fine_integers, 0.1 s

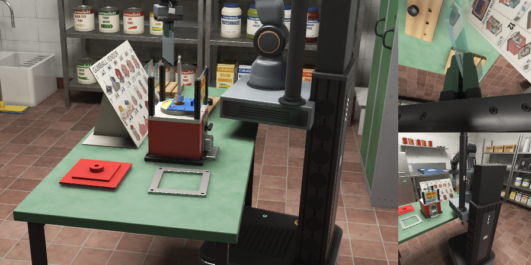R 444 23 306, 1 0 -100, 75 66 0, 2. Base. Camera -375 1892 718, 32 -87 -37, -94 -35 2
44442,2328,30593,12866,28551,-8,220,0,0,0

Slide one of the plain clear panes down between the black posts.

41795,7658,32850,11002,29422,42,20,12,1,4
